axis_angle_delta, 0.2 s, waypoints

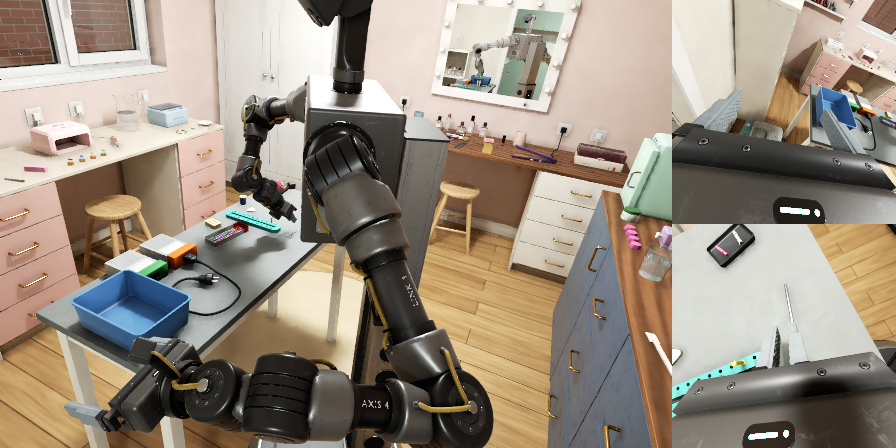R 164 -546 61, -44 -50 -74, -75 66 0, 13. L 393 456 314, 85 -43 -31, -42 -90 9, 110. Base. Camera 139 906 811, -9 -88 -46, -99 6 8

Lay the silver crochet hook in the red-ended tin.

right position: -2.6 -0.7 -0.5; rotation: -0.63 0.69 -0.36 0.7
left position: 0.0 0.0 0.0; rotation: 0.03 -0.88 0.47 0.1
base: 0.0 0.0 0.0
